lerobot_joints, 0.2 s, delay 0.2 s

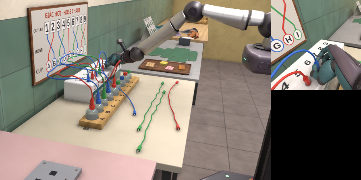R joints 4 85 4 47 59 -30 10, 871 -95 120, 76 16 -63, 30 -95 13, 1, tips 20 35 106, 18 58 108, 7 45 63, -10 43 56, -22 42 51. Torso joints 796. Base. Camera 368 1385 566, 19 -92 -35, -97 -23 6
{"j1.pos": 4.2, "j2.pos": 85.3, "j3.pos": 4.5, "j4.pos": 46.7, "j5.pos": 59.0, "j6.pos": -29.6, "j7.pos": 9.7, "grip.pos": 1, "thumb_x.pos": 20.1, "thumb_y.pos": 35.1, "thumb_z.pos": 105.9, "index_x.pos": 18.4, "index_y.pos": 57.7, "index_z.pos": 107.6, "middle_x.pos": 6.6, "middle_y.pos": 44.8, "middle_z.pos": 62.7, "ring_x.pos": -10.1, "ring_y.pos": 43.0, "ring_z.pos": 56.0, "little_x.pos": -21.8, "little_y.pos": 42.4, "little_z.pos": 50.8, "t1.pos": 795.8, "forward.pos": 0.0, "left.pos": 0.0, "turn_left.pos": 0.0}

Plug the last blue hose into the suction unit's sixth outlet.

{"j1.pos": 3.3, "j2.pos": 87.3, "j3.pos": 4.0, "j4.pos": 45.5, "j5.pos": 58.4, "j6.pos": -31.1, "j7.pos": 10.2, "grip.pos": 0, "thumb_x.pos": 21.7, "thumb_y.pos": 53.5, "thumb_z.pos": 95.7, "index_x.pos": 23.4, "index_y.pos": 37.9, "index_z.pos": 92.6, "middle_x.pos": 6.6, "middle_y.pos": 44.8, "middle_z.pos": 62.7, "ring_x.pos": -10.2, "ring_y.pos": 43.0, "ring_z.pos": 55.9, "little_x.pos": -21.3, "little_y.pos": 42.5, "little_z.pos": 50.9, "t1.pos": 795.4, "forward.pos": 0.0, "left.pos": 0.0, "turn_left.pos": 0.0}
